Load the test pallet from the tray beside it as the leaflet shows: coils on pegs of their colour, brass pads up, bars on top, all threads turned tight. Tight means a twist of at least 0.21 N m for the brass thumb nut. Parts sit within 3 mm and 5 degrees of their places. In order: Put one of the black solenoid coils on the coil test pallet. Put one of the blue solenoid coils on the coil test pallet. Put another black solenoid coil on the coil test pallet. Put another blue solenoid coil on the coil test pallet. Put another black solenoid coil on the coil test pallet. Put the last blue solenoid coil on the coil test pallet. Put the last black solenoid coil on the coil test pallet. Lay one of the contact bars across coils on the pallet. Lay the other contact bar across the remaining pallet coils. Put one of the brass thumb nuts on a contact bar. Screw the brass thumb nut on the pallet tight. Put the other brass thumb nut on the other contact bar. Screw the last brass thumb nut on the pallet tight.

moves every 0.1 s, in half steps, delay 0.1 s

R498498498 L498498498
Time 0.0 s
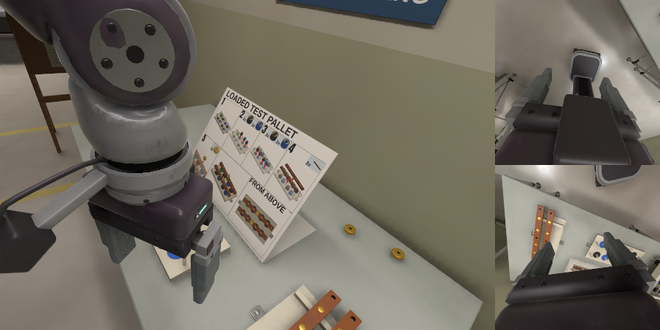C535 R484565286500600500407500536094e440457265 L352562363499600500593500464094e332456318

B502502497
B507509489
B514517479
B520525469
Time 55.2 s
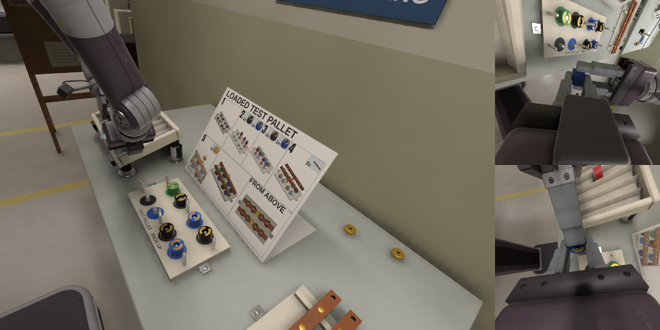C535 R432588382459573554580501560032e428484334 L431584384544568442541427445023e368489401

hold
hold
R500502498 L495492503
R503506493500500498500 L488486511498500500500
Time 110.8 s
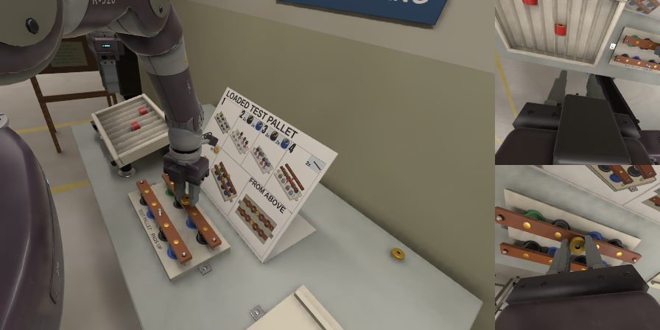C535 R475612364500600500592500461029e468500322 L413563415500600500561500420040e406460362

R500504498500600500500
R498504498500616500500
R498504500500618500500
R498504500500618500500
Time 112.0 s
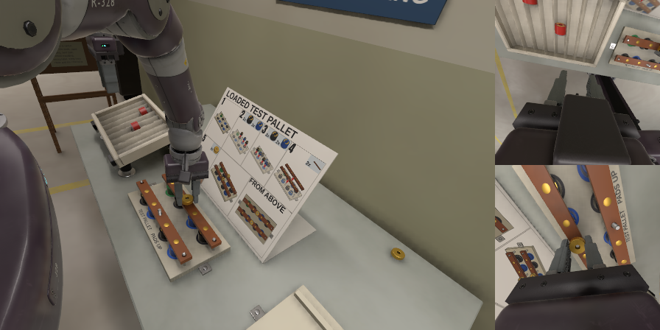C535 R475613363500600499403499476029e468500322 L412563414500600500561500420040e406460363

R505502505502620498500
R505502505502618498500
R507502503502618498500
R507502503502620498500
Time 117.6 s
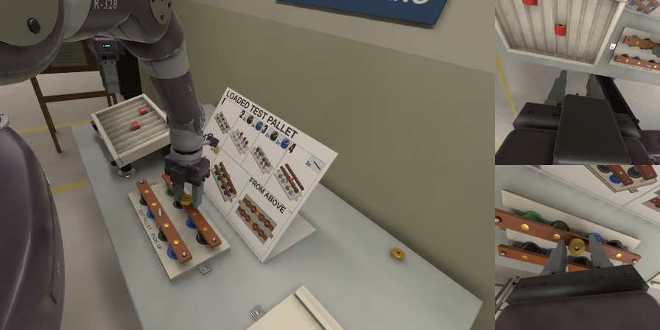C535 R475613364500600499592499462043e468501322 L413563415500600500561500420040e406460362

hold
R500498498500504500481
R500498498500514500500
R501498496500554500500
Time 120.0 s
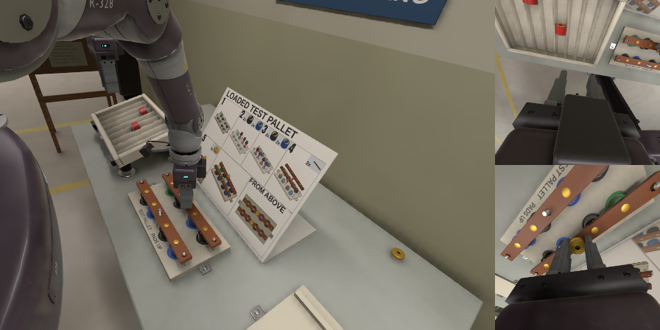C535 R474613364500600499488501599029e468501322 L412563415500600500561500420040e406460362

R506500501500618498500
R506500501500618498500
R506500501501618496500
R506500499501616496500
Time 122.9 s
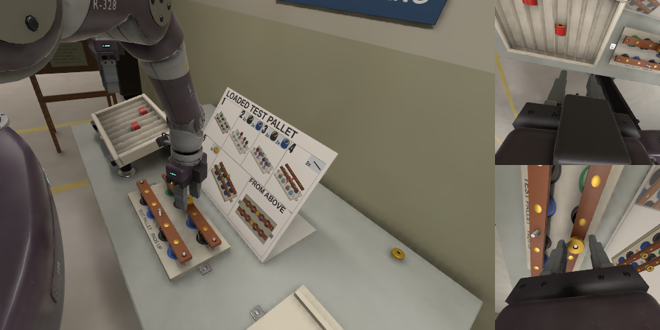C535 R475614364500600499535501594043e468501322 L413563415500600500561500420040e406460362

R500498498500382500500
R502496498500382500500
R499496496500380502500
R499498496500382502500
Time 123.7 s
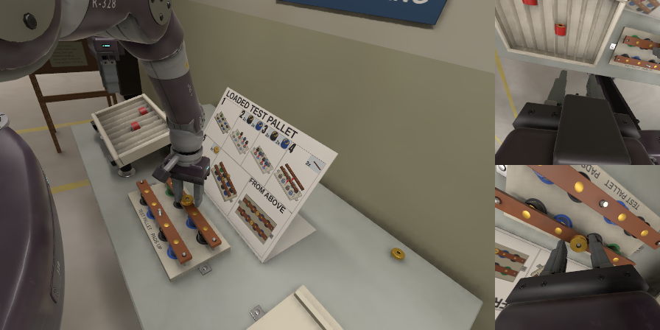C535 R475613364500600500401500512043e468501321 L413563415500600500561500420040e406460362

R500498498500384500500
R502498498500382500500
R502496498500382500500
R500496498500384500500
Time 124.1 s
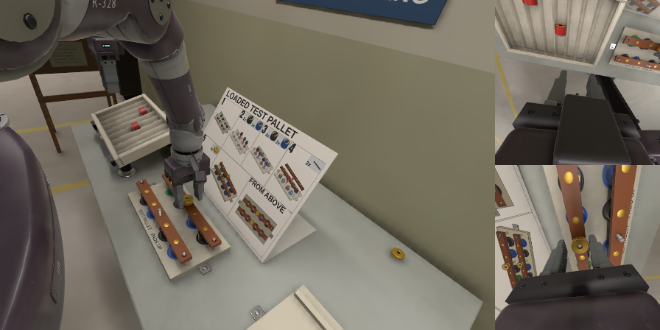C535 R475613364501600500429500430043e468501321 L413563415500600500561500420040e406460362

R500498498500382500500
R500498498500382500500
R500498498500382500500
R499498496500382500500
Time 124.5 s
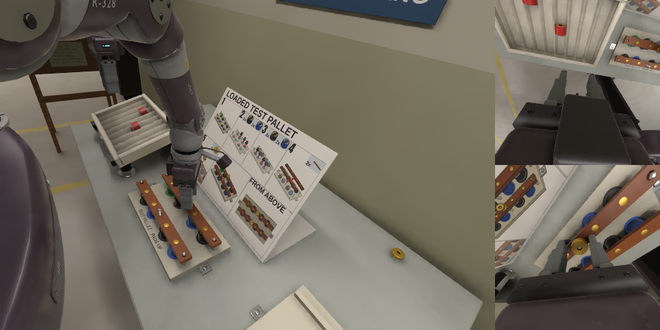C535 R475613364501600500511500401043e468501321 L413563415500600500561500420040e406460362

R499498496500382500500
R502498498500384500500
R502498498500396500500
R500498498500436500500
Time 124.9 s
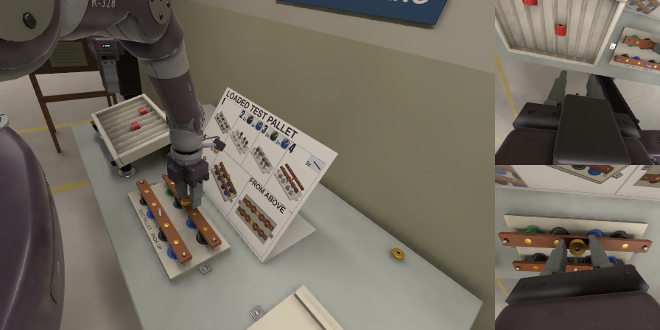C535 R476613364501600500584499445043e468501321 L413563415500600500561500420040e406460362

hold
hold
R499498496500502500482
R499498496500504500500
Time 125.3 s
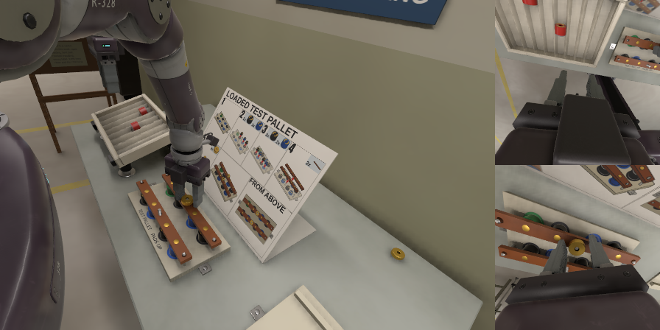C535 R475613364501600500592499461043e468501321 L413563415500600500561500420040e406460362

R500498498502512500500
R503498497502554500500
R503498497500596500500
R503498497500614500500
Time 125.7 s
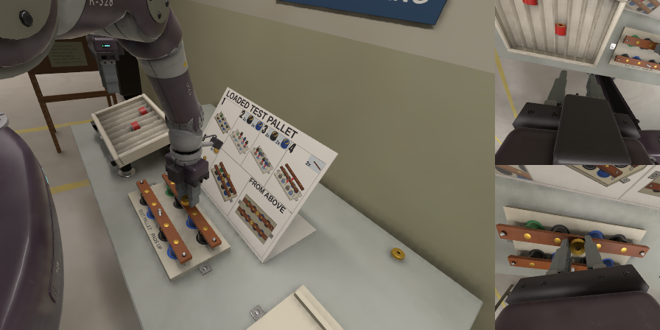C535 R475613364501600500578500437029e468501321 L412563415500600500561500420040e406460362

R502498498502618500500
R500498498502620500500
R500498500500620500500
R498498502502616500500
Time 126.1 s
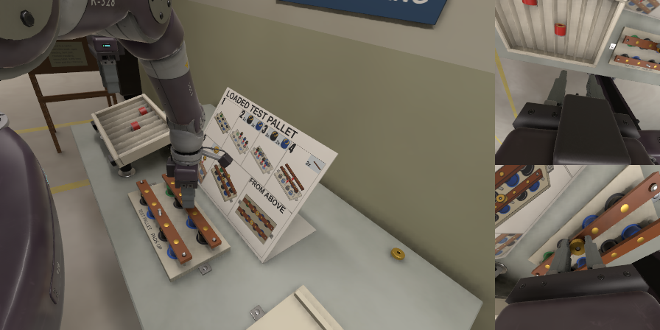C535 R476613364501600500500500400029e468501321 L413563415500600500561500420040e406460362

R499498504502618500500
R499498506502618500500
R500498508502618500500
R502498510504618499500
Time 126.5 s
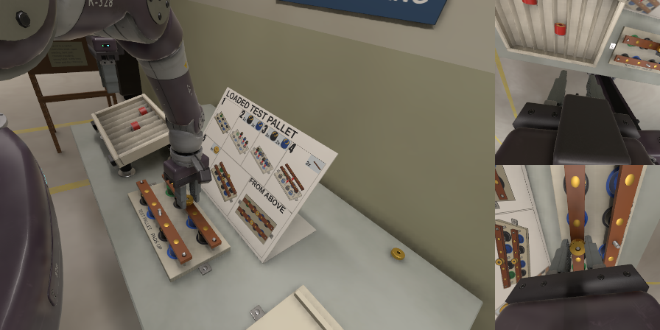C535 R475613363501600499422500437029e468501321 L412563414500600500561500420040e406460363

R503498512504618499500
R504498511506618499500
R506498511505618497500
R508498510503620497500
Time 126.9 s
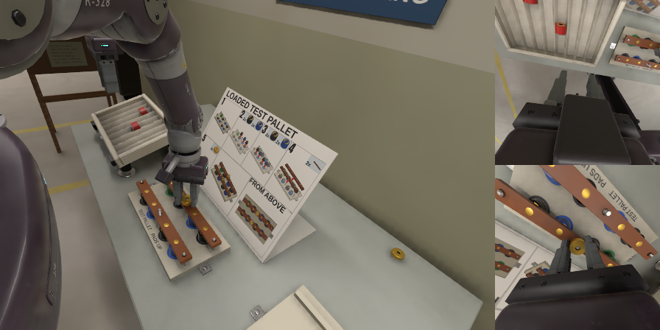C535 R474613363500600499402501521029e468501321 L412563414500600500561500420040e406460363

R508498509504620499506
R507498505504618499500
R507498503502618498500
R505498503502618498500
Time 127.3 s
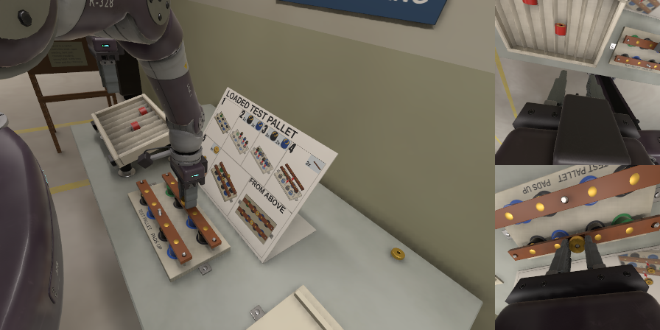C535 R475613364500600500455500589029e468501321 L412563415500600500561500420040e406460362

R505498503502620498500
R505498503503620497500
R505498503503618497500
R505498505502618498500
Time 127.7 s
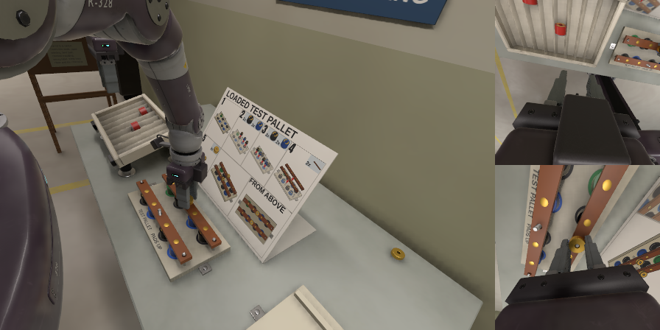C535 R475613363500600499542500591029e468501321 L412563414500600500561500420040e406460362

R505498505502618500500
R506498507503618497500
R506498507503610497500
R506498507503568497500
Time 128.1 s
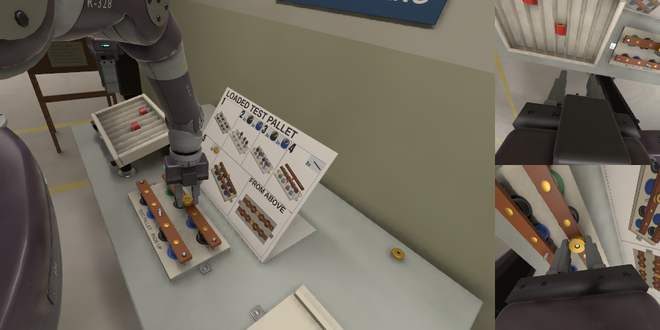C535 R475613363500600499597500525029e468502321 L412563414500600500561500420040e406460362

R508498507504524499500
hold
hold
R502500500500500500500
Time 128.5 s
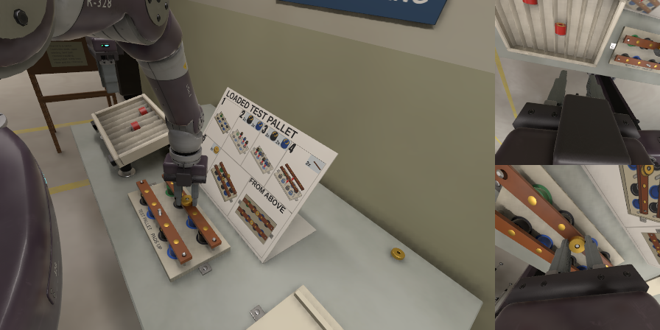C535 R475613363500600499600500506029e468501321 L412563414500600500561500420040e406460362

hold
hold
hold
R500498498
hold
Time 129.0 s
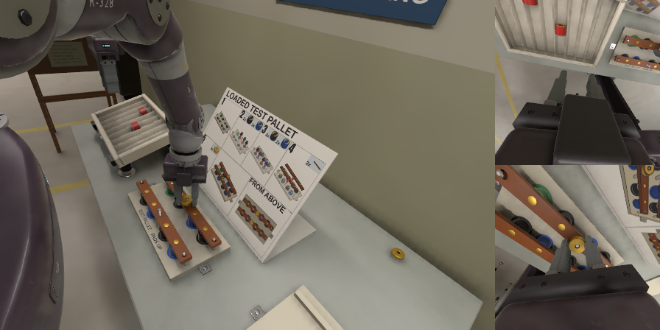C535 R475613363500600499600500506029e468501321 L413563415500600500561500420040e406460362

hold
hold
R500498498500500500514
hold
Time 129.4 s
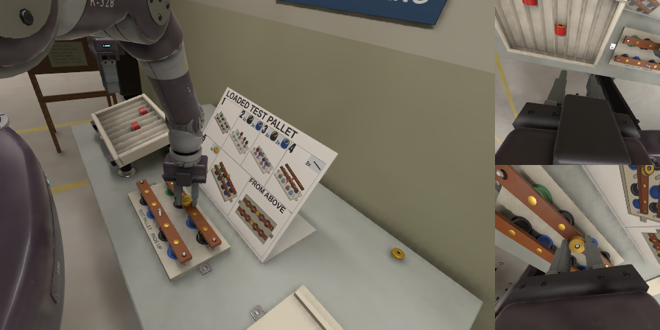C535 R475613363500600499600500505029e468501321 L413563415500600500561500420040e406460362

hold
R502498500503468497500
R507498503503420497500
R505498503502392500500
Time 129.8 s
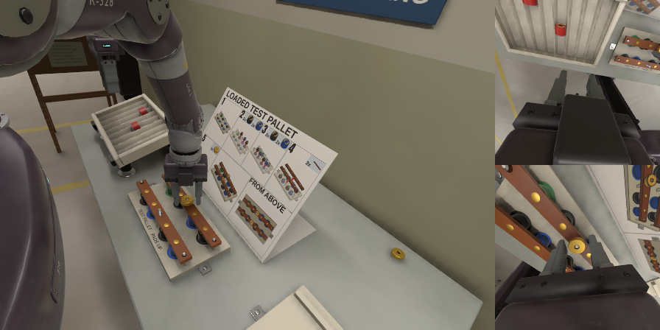C535 R475613364500600500599500515043e468501321 L413563415500600500561500420040e406460362

R502498502500384500500
R502498500500384500500
R500498498500384500500
R500498498498380500500
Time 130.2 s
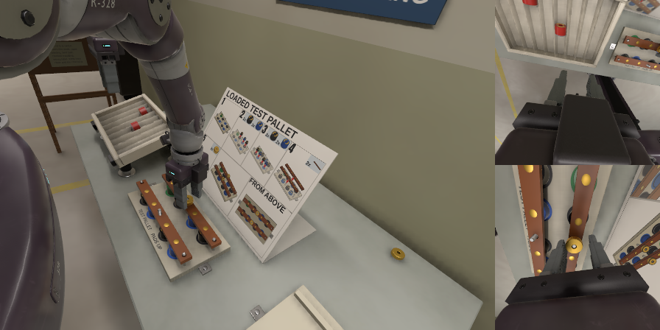C535 R476613365501600501544499590043e468501321 L413563415500600500561500420040e406460362

R500498498498382500500
R502498498500384500500
R502496498500382500500
R500496498500382500500
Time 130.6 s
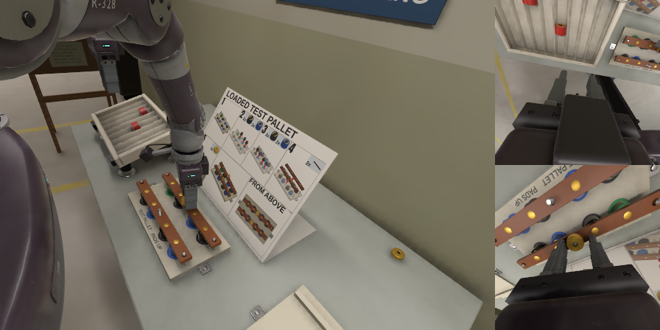C535 R476613365501600501467500594043e468501321 L413563415500600500561500420040e406460362

R500498498500382500500
R500498498500384498500
R500498498500382498500
R500498498500382500500
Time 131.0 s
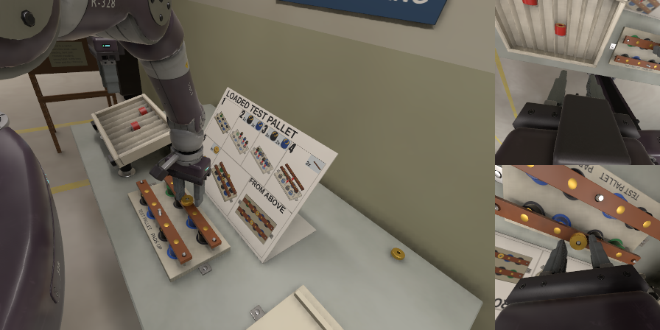C535 R476613365501600501402501522043e468501321 L413563415500600500561500420040e406460362

R500498498498382500500
R500498498500384498500
R500498498500382498500
R502498498500382498500
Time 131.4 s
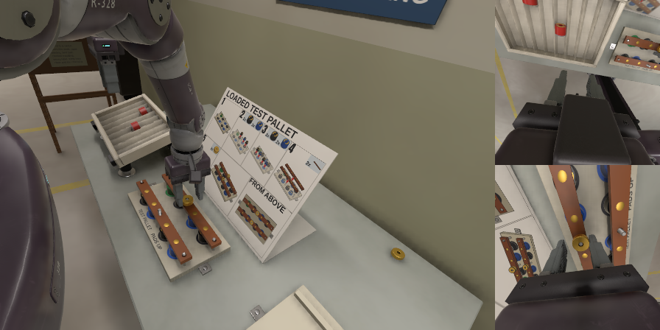C535 R475613365501600501422501438043e468501321 L413563415500600500561500420040e406460362

R503498497500380500500
R503498497500380500500
R502498500500382498500
R500498498500384498500
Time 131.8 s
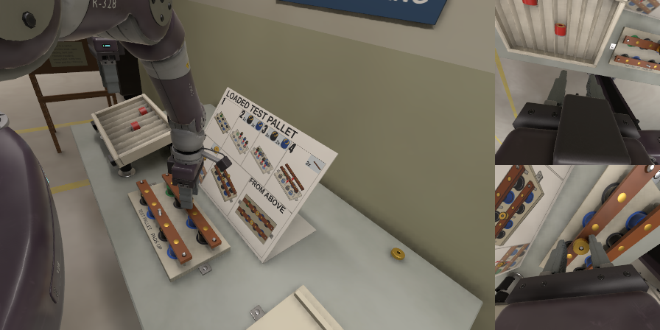C535 R476613365501600501501501400043e468501321 L413563415500600500561500420040e406460362

R498498498500382498500
R500498498500382500500
R500498498500382500500
R502498498500416500500
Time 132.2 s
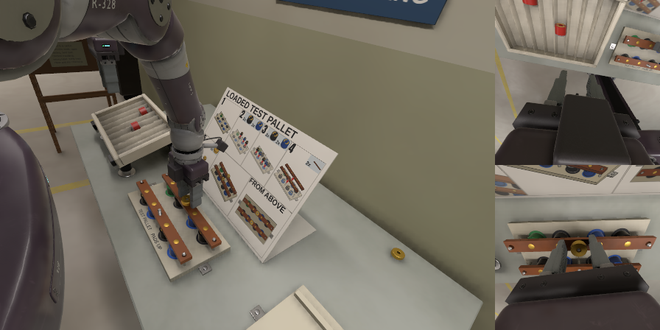C535 R476613365501600501578500438043e468501321 L413563415500600500561500420040e406460362

R500498498500462500500
hold
hold
R499498496500500500482
